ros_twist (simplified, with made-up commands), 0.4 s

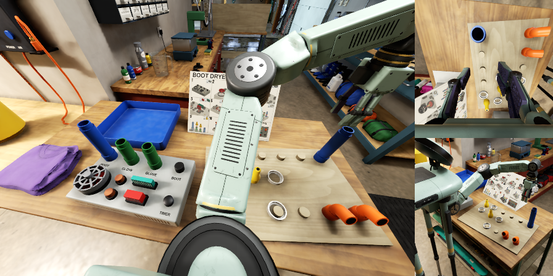R 649 -351 258, -1 1 -100, -100 -6 1, 56. Base. Camera 236 12 517, 69 11 -72, 16 -99 0

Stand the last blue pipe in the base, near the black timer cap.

twist: {linear: {x: 0.041, y: -0.152, z: -0.051}, angular: {x: 0.00, y: 0.00, z: -0.02}}
gripper: {position: 0.056}
cmd_vel: {linear: {x: 0.000, y: 0.000}, angular: {z: 0.000}}
